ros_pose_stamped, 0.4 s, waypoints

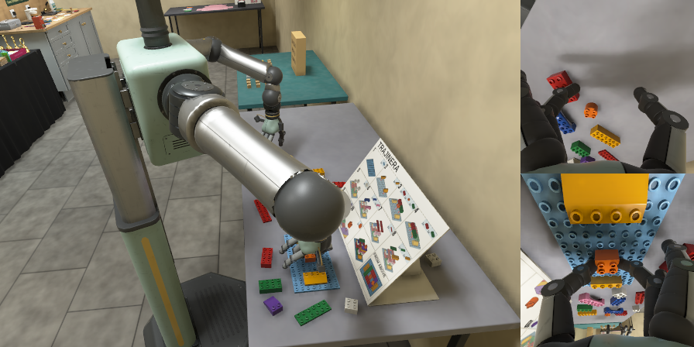R 319 -304 782, 8 34 -94, -96 26 1, 25, tips 0 -22 144, 23 79 144, 0 20 146, -23 79 144. L 475 259 820, 0 1 -100, 92 39 0, 76, tips 0 48 145, 23 -102 129, 0 -46 146, -23 -101 131. Base. Camera -56 -893 1558, 31 77 -57, 91 -41 -6
right_pose: {position: {x: 0.3192, y: -0.3042, z: 0.7824}, orientation: {x: -0.596, y: 0.783, z: 0.113, w: 0.138}}
right_gripper: {position: 0.0249}
right_thumb: {thumb_x: 0.0000, thumb_y: -0.0224, thumb_z: 0.1438}
right_index: {index_x: 0.0230, index_y: 0.0788, index_z: 0.1444}
right_middle: {middle_x: 0.0000, middle_y: 0.0201, middle_z: 0.1456}
right_ring: {ring_x: -0.0230, ring_y: 0.0788, ring_z: 0.1444}
left_pose: {position: {x: 0.4753, y: 0.2591, z: 0.8199}, orientation: {x: -0.550, y: -0.835, z: -0.004, w: 0.002}}
left_gripper: {position: 0.0762}
left_thumb: {thumb_x: 0.0000, thumb_y: 0.0476, thumb_z: 0.1445}
left_index: {index_x: 0.0230, index_y: -0.1023, index_z: 0.1293}
left_middle: {middle_x: 0.0000, middle_y: -0.0463, middle_z: 0.1462}
left_ring: {ring_x: -0.0230, ring_y: -0.1005, ring_z: 0.1311}
base: {forward: 0.0000, left: 0.0000, turn_left: 0.000}

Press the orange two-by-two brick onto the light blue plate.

right_pose: {position: {x: 0.3152, y: -0.3062, z: 0.7699}, orientation: {x: -0.596, y: 0.783, z: 0.112, w: 0.138}}
right_gripper: {position: 0.0095}
right_thumb: {thumb_x: 0.0000, thumb_y: 0.0021, thumb_z: 0.1333}
right_index: {index_x: 0.0230, index_y: 0.0785, index_z: 0.1445}
right_middle: {middle_x: 0.0000, middle_y: -0.0167, middle_z: 0.1258}
right_ring: {ring_x: -0.0230, ring_y: 0.0785, ring_z: 0.1445}
left_pose: {position: {x: 0.4751, y: 0.2595, z: 0.8199}, orientation: {x: -0.550, y: -0.835, z: -0.004, w: 0.002}}
left_thumb: {thumb_x: 0.0000, thumb_y: 0.0478, thumb_z: 0.1445}
left_index: {index_x: 0.0230, index_y: -0.1018, index_z: 0.1298}
left_middle: {middle_x: 0.0000, middle_y: -0.0467, middle_z: 0.1462}
left_ring: {ring_x: -0.0230, ring_y: -0.1036, ring_z: 0.1280}
